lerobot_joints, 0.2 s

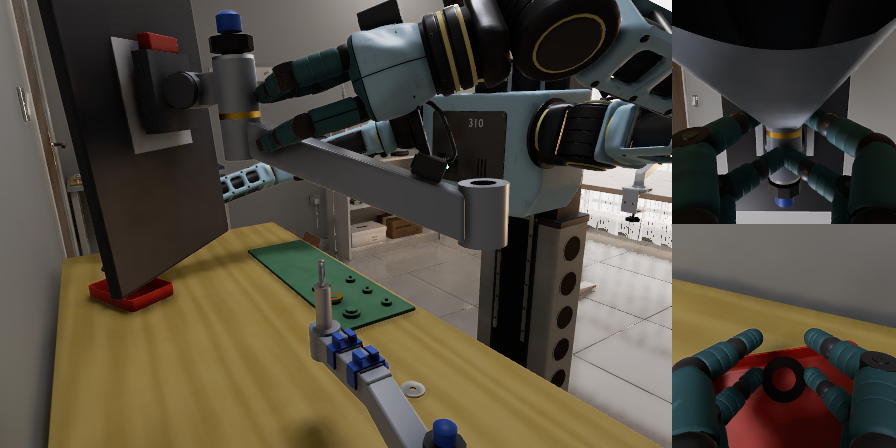R joints 69 38 -76 44 106 -24 57, 770 -324 841, 80 26 -53, 31 -95 0, 31, tips 19 -24 131, 19 23 131, -19 24 131, -19 -25 131. L joints 106 67 -89 78 -43 45 45, 649 302 1166, 70 -65 -28, 69 73 2, 25, tips 20 20 129, 19 -21 131, -19 -5 124, -19 5 124. Torso joints 616. Base. Camera 794 665 1180, -47 -84 -27, -87 49 -4
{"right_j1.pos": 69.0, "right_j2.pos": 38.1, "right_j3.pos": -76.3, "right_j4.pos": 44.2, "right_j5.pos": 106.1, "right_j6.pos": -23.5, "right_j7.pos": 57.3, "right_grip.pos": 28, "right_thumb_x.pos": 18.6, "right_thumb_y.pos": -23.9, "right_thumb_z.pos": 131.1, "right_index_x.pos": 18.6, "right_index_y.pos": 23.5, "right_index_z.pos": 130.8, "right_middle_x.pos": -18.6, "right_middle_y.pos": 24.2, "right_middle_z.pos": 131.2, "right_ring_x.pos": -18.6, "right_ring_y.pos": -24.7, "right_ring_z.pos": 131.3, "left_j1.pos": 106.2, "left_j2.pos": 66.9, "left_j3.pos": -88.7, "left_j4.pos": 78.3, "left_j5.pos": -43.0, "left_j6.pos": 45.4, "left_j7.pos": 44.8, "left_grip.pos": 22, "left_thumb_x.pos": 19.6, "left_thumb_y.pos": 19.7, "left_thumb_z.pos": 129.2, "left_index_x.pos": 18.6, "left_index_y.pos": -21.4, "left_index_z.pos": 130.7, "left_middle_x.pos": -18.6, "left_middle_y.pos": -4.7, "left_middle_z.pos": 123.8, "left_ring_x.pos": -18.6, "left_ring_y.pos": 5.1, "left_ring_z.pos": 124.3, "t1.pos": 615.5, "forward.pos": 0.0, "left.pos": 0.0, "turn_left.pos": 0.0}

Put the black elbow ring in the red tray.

{"right_j1.pos": 65.4, "right_j2.pos": 35.4, "right_j3.pos": -72.0, "right_j4.pos": 39.7, "right_j5.pos": 109.4, "right_j6.pos": -23.1, "right_j7.pos": 49.4, "right_grip.pos": 28, "right_thumb_x.pos": 18.6, "right_thumb_y.pos": -24.3, "right_thumb_z.pos": 131.2, "right_index_x.pos": 18.6, "right_index_y.pos": 23.8, "right_index_z.pos": 130.9, "right_middle_x.pos": -18.6, "right_middle_y.pos": 11.2, "right_middle_z.pos": 127.3, "right_ring_x.pos": -18.6, "right_ring_y.pos": -11.6, "right_ring_z.pos": 128.2, "left_j1.pos": 105.7, "left_j2.pos": 67.7, "left_j3.pos": -88.0, "left_j4.pos": 79.4, "left_j5.pos": -41.9, "left_j6.pos": 44.2, "left_j7.pos": 44.0, "left_grip.pos": 9, "left_thumb_x.pos": 18.6, "left_thumb_y.pos": -7.8, "left_thumb_z.pos": 115.2, "left_index_x.pos": 18.6, "left_index_y.pos": 21.3, "left_index_z.pos": 103.0, "left_middle_x.pos": -18.6, "left_middle_y.pos": 17.7, "left_middle_z.pos": 108.3, "left_ring_x.pos": -18.6, "left_ring_y.pos": -18.8, "left_ring_z.pos": 107.2, "t1.pos": 616.2, "forward.pos": 0.0, "left.pos": 0.0, "turn_left.pos": 0.0}
